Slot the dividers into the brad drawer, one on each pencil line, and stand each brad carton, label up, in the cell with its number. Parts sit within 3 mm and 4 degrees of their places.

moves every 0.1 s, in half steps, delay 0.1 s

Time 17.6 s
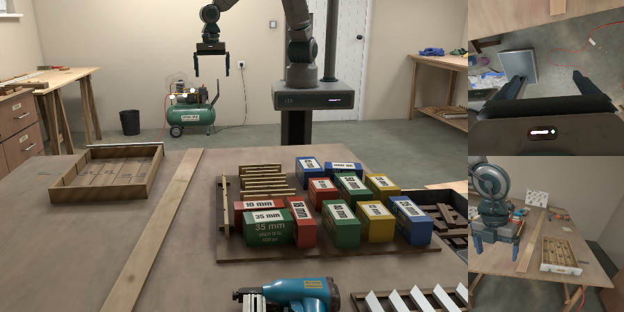C520 R475557646500600500400500505110e548454668

hold
B500500497
B500500490
B500500478
R499500502 B500500466
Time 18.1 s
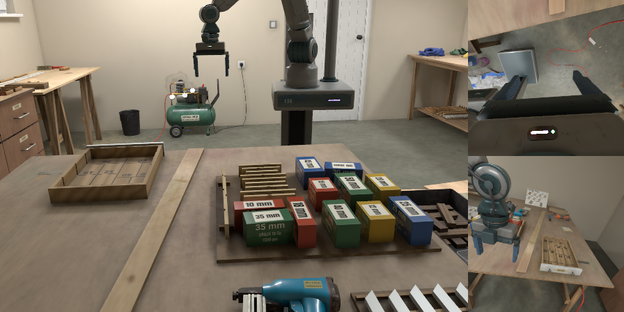C520 R474557647500600500400500506110e547454668

B500500456
B500500448
B500500440
R499500502 B500500432
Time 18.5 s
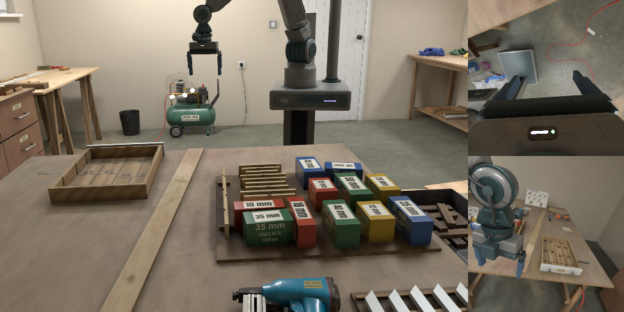C520 R466557661500600500402500519110e542454671

B500500426
B500500422
B500500419
B500500416
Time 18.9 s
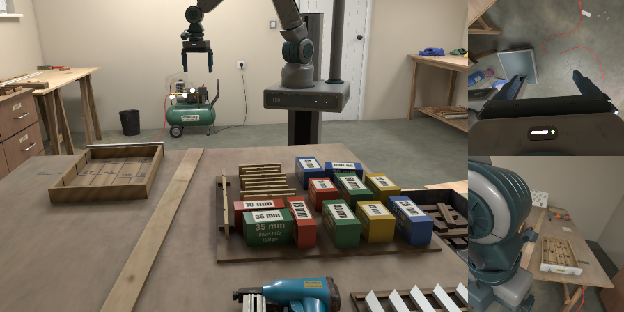C520 R456557686500600500408500540110e533454679

B500500415
B500500416
B500500419
B500500424
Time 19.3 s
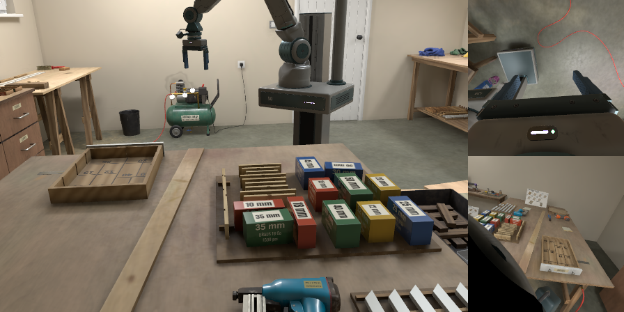C520 R453557715500600500420500561110e525454690

B500500430
B500500436
B500500444
B500500453
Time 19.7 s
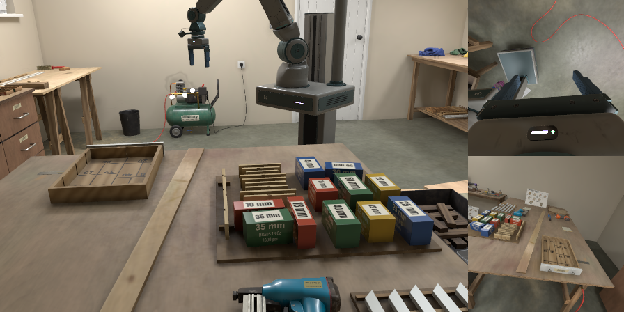C520 R455557739499600500434500575110e521454701

B500500463
R499500497 B500500473
B500500484
R499500497 B501500496
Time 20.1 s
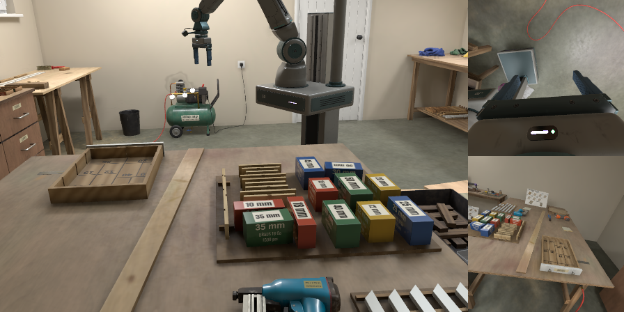C520 R457557751499600500442500581110e520454707

B507500506
B517500516
B529501526
R495500496 B539501536
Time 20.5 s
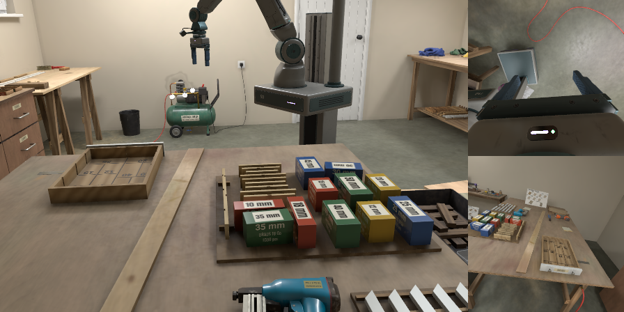C520 R453557746499600500440500580110e517454705

B549502543
R499500497 B556503548
B562503554
B567504557
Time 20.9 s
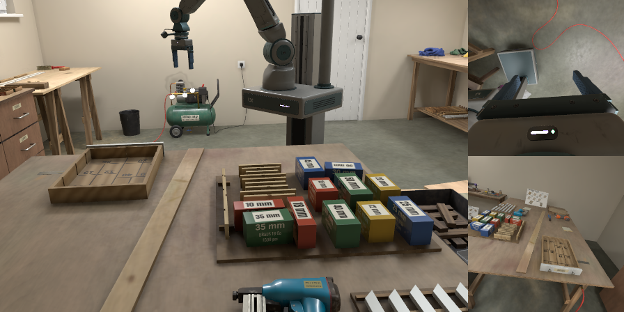C520 R434557716499600500430500572110e504454686

R501500498 B570504559
B570504560
B568504557
B566504556
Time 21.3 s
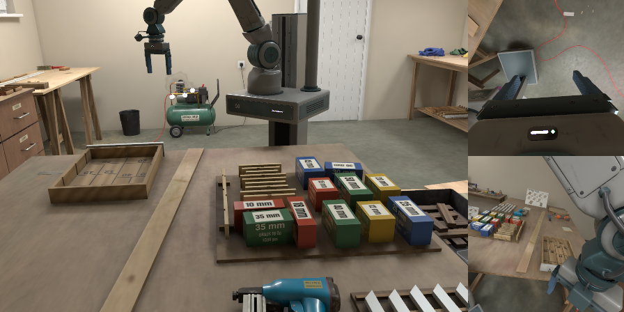C520 R414558673500600500419500559110e489454656

B561503551
B555503545
B546502539
B537502531
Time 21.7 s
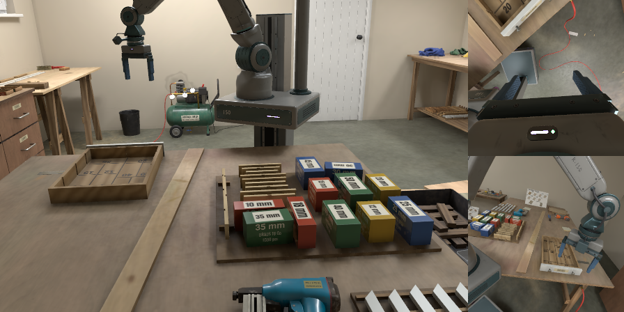C520 R403558634500600500411500546110e479454626

R501498503 B526501521
R500498504 B515501512
hold
R502500505
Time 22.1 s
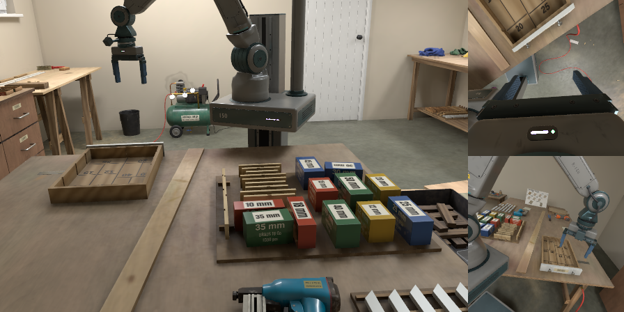C520 R400557618500600500409500541110e476454613

hold
hold
hold
hold
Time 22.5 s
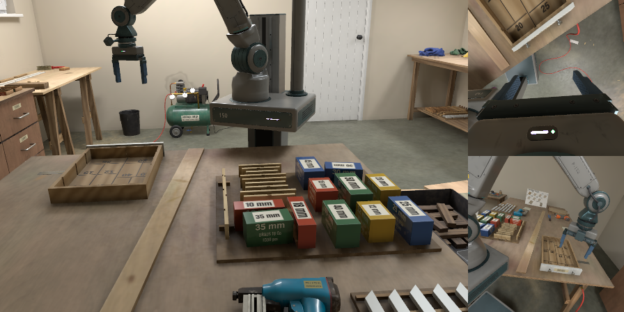C520 R401558619500600500409500541110e476454613

hold
hold
R510500489500498500500 B500500500
R521500475
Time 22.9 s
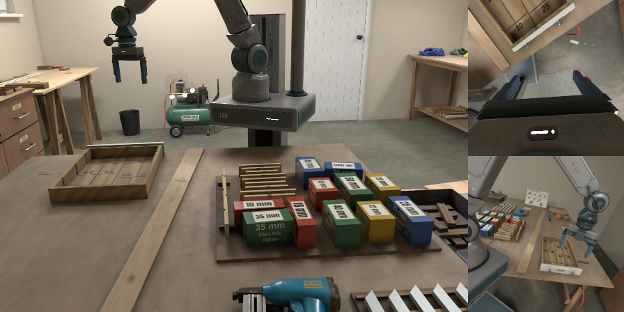C520 R401557619500600500409500541110e476454613

R540500448500494500500
R556500429500492500500
R567498417500490500500
R570498414500490500500
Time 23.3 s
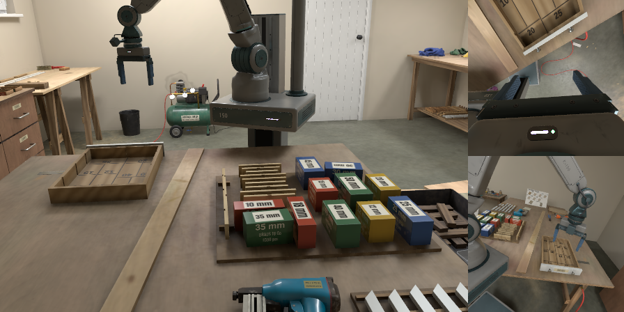C520 R410558607499600500407500537110e483451613

R571500412500488500500
R570500409501488498500
R570500409501490498500
R570500409500490500500
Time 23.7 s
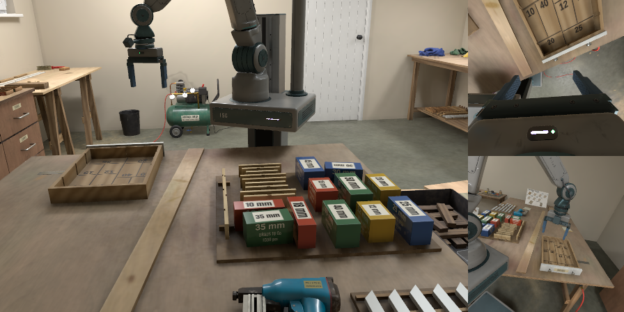C520 R425557588500600500404500529110e492449613

R572500410500490500500
R572500410498488499500
R570500409498488499500
R569500411500490500500
